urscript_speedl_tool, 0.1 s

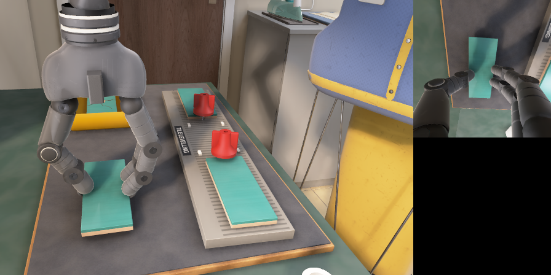R -116 268 393, 1 100 0, 96 -1 26, 34, tips 0 -28 177, 15 28 179, -15 28 179. Camera 318, 2 46 89, 100 -5 0

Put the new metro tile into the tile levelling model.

speedl(in_tool([0.000, 0.000, 0.000, 0.00, 0.00, 0.00]), a=5)
rq_move(224)
set_thumb([0.000, 0.000, 0.000])
set_index([0.000, 0.000, 0.000])
set_middle([0.000, 0.000, 0.000])
